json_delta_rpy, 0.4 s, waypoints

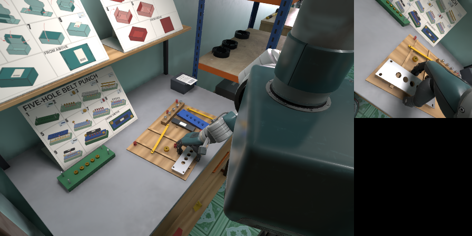R 239 -305 23, 0 0 -100, 97 -24 0, 71, tips 15 4 124, 23 89 126, 6 90 125, -10 40 66, -21 39 60. Base. Camera 141 264 736, 20 -73 -66, -96 -29 3

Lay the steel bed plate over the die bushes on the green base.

{"arm": {"position": {"x": 0.4, "y": 0.0, "z": -0.3}, "rotation": {"roll": 0.0, "pitch": -0.1, "yaw": 0.0}, "grip": 0.63, "thumb": {"thumb_x": 0.0, "thumb_y": 7.0, "thumb_z": 0.0}, "index": {"index_x": 0.0, "index_y": -3.0, "index_z": 0.0}, "middle": {"middle_x": 0.0, "middle_y": -5.3, "middle_z": 0.0}, "ring": {"ring_x": -0.1, "ring_y": 0.2, "ring_z": -0.1}, "little": {"little_x": 0.2, "little_y": 0.0, "little_z": 0.1}}, "base": {"forward": 0.0, "left": -0.1, "turn_left": 0.0}}
